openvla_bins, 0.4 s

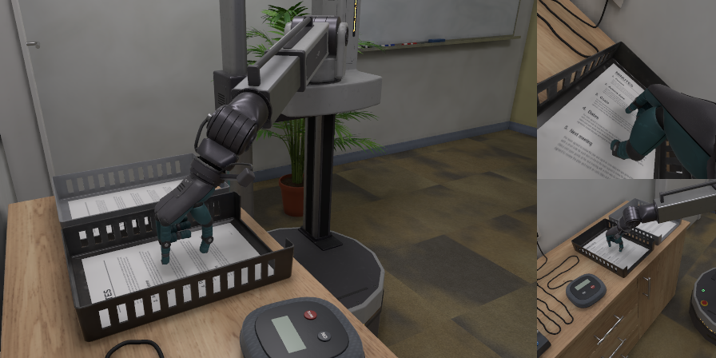R -149 129 791, 3 92 40, -89 21 -41, 33, tips 15 12 122, 15 83 123, 6 37 87, -8 31 78, -19 33 70. Camera 1216, -1 -92 -39

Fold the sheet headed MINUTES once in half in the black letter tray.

118 140 128 128 128 128 90 128 128 128 128 128 128 128 128 128 128 128 128 128 128 128
